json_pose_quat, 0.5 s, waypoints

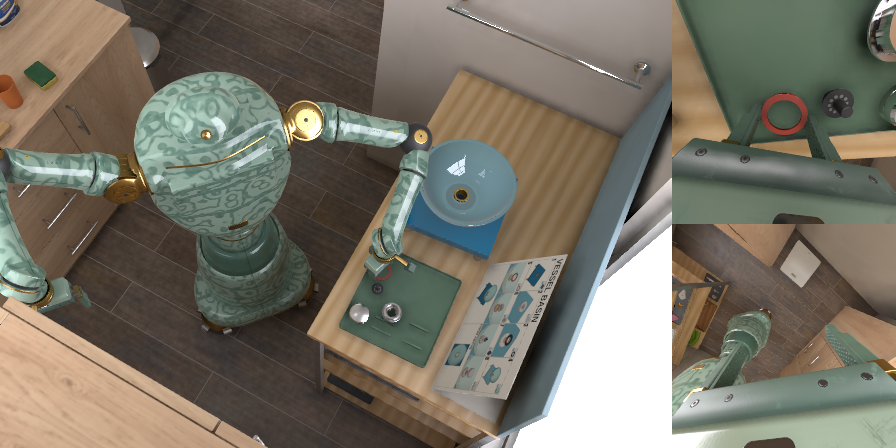R 344 -454 373, 0 0 -100, 0 -100 0, 110. L 397 353 16, 0 0 -100, 38 -93 0, 60. Base. Camera 971 -50 1808, -38 17 -91, 36 93 2
{"right": {"position": [0.344, -0.454, 0.373], "rotation": [0.000, -1.000, -0.001, 0.000], "gripper": 0.110}, "left": {"position": [0.397, 0.353, 0.016], "rotation": [0.000, -0.981, -0.192, -0.002], "gripper": 0.060}, "base": [0.000, 0.000, 0.000]}

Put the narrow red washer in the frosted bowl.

{"right": {"position": [0.344, -0.453, 0.373]}, "left": {"position": [0.392, 0.369, 0.088], "rotation": [0.001, -0.978, -0.209, -0.004], "gripper": 0.055}}
